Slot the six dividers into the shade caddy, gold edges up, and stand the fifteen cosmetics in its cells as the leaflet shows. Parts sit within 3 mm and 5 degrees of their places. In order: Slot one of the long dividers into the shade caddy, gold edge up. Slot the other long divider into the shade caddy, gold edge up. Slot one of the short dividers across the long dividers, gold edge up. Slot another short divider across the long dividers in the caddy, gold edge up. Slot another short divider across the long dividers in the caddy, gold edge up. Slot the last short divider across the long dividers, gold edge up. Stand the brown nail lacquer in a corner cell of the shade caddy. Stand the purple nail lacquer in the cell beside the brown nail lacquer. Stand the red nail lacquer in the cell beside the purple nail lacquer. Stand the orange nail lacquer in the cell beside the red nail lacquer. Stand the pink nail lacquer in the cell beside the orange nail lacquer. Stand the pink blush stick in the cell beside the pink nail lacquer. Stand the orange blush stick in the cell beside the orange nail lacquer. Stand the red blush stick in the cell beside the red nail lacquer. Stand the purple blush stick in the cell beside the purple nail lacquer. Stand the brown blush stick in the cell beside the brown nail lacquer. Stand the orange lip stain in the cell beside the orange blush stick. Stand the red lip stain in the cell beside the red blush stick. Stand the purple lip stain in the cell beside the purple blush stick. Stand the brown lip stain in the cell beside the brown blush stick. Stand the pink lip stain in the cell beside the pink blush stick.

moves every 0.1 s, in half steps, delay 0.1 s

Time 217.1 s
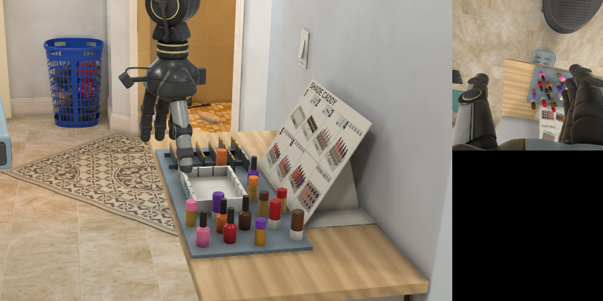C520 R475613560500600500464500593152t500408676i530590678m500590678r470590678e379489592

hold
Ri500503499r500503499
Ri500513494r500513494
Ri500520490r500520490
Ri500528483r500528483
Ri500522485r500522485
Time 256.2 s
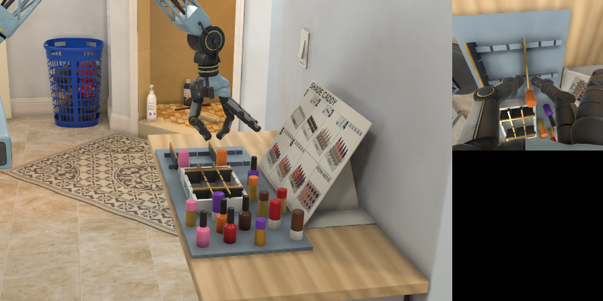C520 R494659720510599501599490513012t500481676i530623658m500517678r470625657e414512676

R499520508502494499500
R498506501502498499500
hold
R500498500
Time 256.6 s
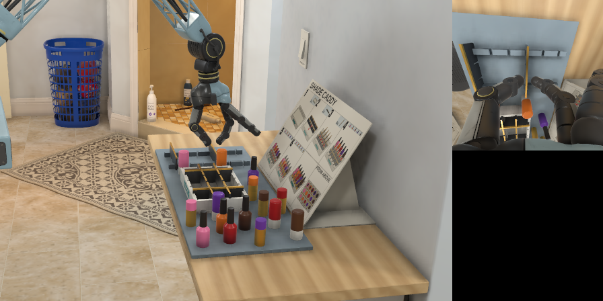C520 R494664722510599502597490521012t500481676i530623658m500517678r470625657e417515677

hold
hold
R502520499
R500538500t500502500i500502498m500498500
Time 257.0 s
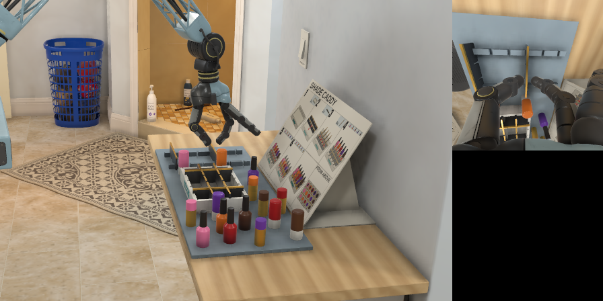C520 R494664722510599502597489521012t500481676i530623658m500517678r470625657e417515677

R500538500t500505500m500495500
R500520500
R500506500t500505500i500502498m500495500
Rt500505500m500495500
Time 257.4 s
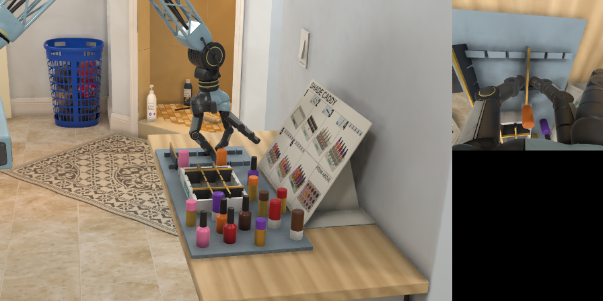C520 R494670722510599502597490521006t500484676i530622659m500513678r470625657e420518679

Rt500505500m500495500
R499496498t500502499m500497498
R500476500t500505497i500500499m500490495r500498502
R500452500t500509495i500496503m500484492r500493506
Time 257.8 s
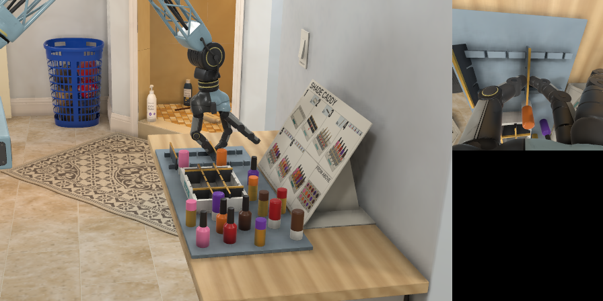C520 R494670722510599502597489521001t500487676i530622660m500511679r470625657e419518679

R500420500t500510495i500493506m500483492r500491508
R501404494500504500500t500510495i500494505r500491507
R502412470498524501500t500510496i500495503r500491506
R499436442498546501500i500496503r500493505
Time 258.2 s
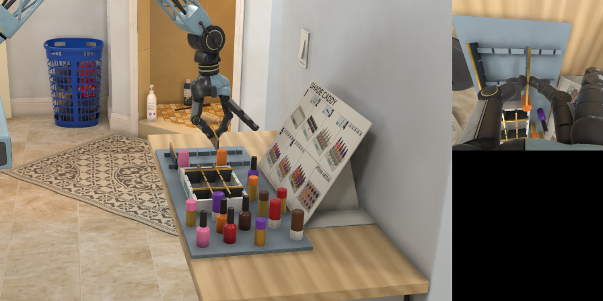C520 R494656722511599502597489520000t500488675i530614666m500510677r470616665e413511675

R499462426498558501500i500497502
R498478419498564501500
R500490418496564501500
R500496418496564501500
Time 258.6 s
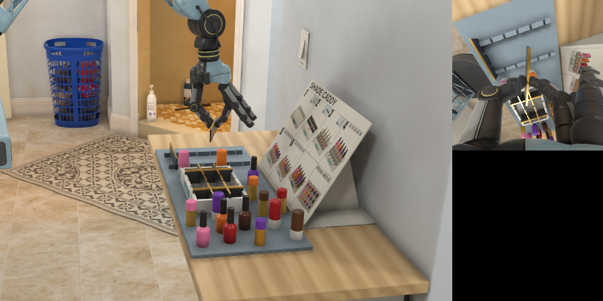C520 R494646708510599498598490482000t500488675i530608670m500510677r470606672e406504672

R501500419497564503500i500498501r500502499
R501504419497564503500
R500508418497564503500
R500512418498564501500i500497502
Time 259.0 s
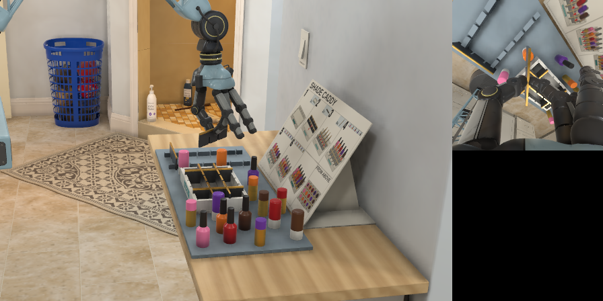C520 R494646690506600492579491439000t500488675i530606671m500510677r470607671e404503672

R501516419498562501500e516506495
R502522421497560503500e520512496
R501528429497554503500
R502534442498544501500i500501499
